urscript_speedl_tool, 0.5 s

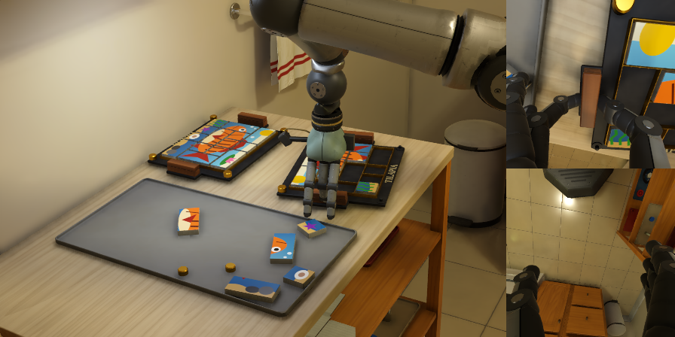R 606 575 1313, 0 100 0, -96 0 29, 126, tips 0 -75 145, 23 74 147, 0 74 147, -23 74 147. L 108 749 1370, 0 100 0, 30 0 95, 13, tips 0 15 143, 23 -80 145, 0 -16 145, -23 -78 145. Base. Camera 1632, -3 45 89, 100 6 0

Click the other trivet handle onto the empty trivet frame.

speedl(in_tool([-0.001, 0.001, 0.000, 0.00, 0.00, 0.00]), a=5) # right
rq_move(0) # right
set_thumb([0.000, 0.000, 0.000]) # right
set_index([0.000, 0.000, 0.000]) # right
set_middle([0.000, 0.000, 0.000]) # right
set_ring([0.000, 0.000, 0.000]) # right
speedl(in_tool([0.000, 0.000, -0.020, 0.00, 0.00, 0.00]), a=5) # left
rq_move(255) # left
set_thumb([0.000, 0.000, 0.000]) # left
set_index([0.000, 0.000, 0.000]) # left
set_middle([0.000, 0.000, 0.000]) # left
set_ring([0.000, 0.000, 0.000]) # left
set_base([0.000, 0.000, 0.000])
